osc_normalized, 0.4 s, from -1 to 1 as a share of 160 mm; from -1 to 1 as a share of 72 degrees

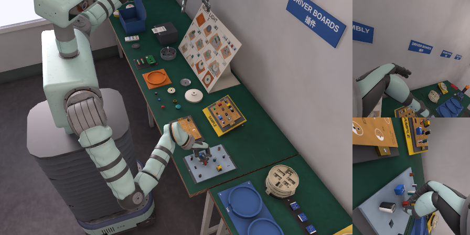R 442 -301 27, 9 -54 -84, 99 9 5, 0, tips 13 31 104, 13 47 105, 6 37 59. L 522 78 495, -9 -89 -44, -100 10 1, 81, tips 13 10 103, 18 -89 104, 3 -89 105. Base. Camera 142 -865 1056, 19 62 -76, 95 -31 -1

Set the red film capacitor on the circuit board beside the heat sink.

[-0.006, 0.061, 0.172, 0.001, 0.000, 0.049, 1.00, 0.000, 0.000, 0.000, 0.000, 0.000, 0.000, 0.000, 0.000, -0.009, 0.000, 0.000, 0.000, 0.000, 0.000, 0.000, -1.00, 0.000, 0.000, 0.000, 0.000, 0.000, 0.000, 0.000, 0.000, 0.000, 0.000, 0.000, 0.000]
